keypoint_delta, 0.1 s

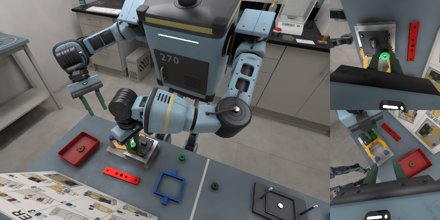R -256 461 474, 40 79 -46, -75 0 -66, 42. L -119 546 374, 0 100 0, -64 0 -77, 28. Base. Camera 618, 0 70 72, 100 -1 0

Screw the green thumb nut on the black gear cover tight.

L500500500506501496492501506 B500500500
